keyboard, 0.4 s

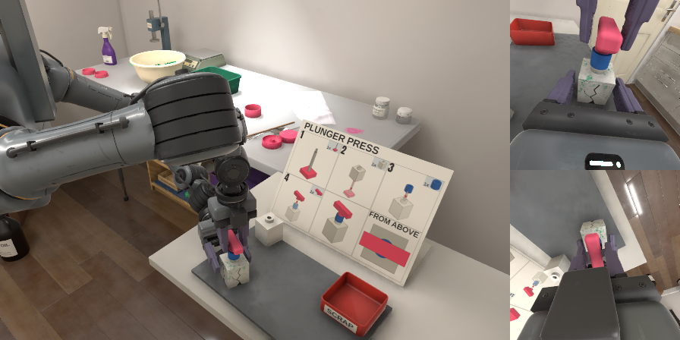R -48 612 656, 0 100 0, -91 0 -42, 36. L -53 688 668, 40 25 -88, -91 0 -42, 70. Base. Camera 741, 0 54 84, 100 0 0

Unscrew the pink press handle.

R> f1 L> d5 f1 s10
